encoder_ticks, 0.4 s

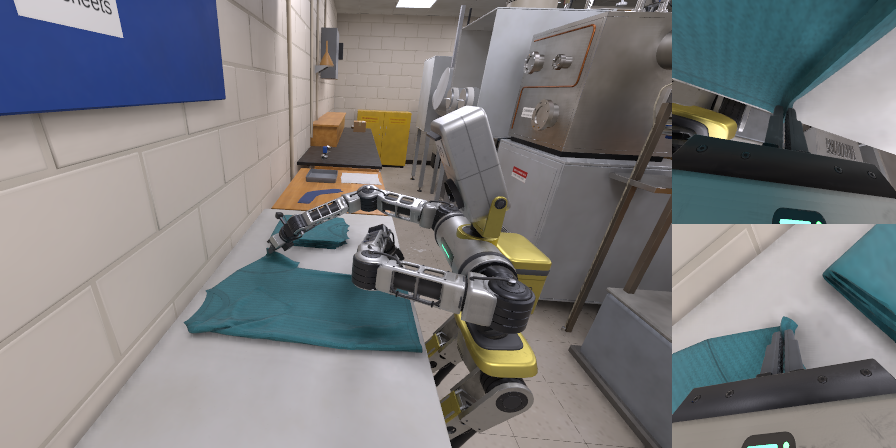R joints 95 31 -114 62 -119 57 -102, 689 -320 894, 58 -35 -74, -52 -86 0, 5. L joints 89 -19 -98 84 -64 70 -69, 186 -202 876, -45 -12 -88, 24 -97 1, 5. Torso joints 354. Base. Camera 383 753 1501, 4 -91 -41, -100 -6 4
3134,2402,751,2756,691,2700,889,5,3056,1833,936,3003,1315,2850,1258,5,354,0,0,2048

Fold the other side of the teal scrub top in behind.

3166,2401,763,2774,710,2720,854,7,3066,1844,949,3020,1317,2856,1250,7,354,0,0,2048
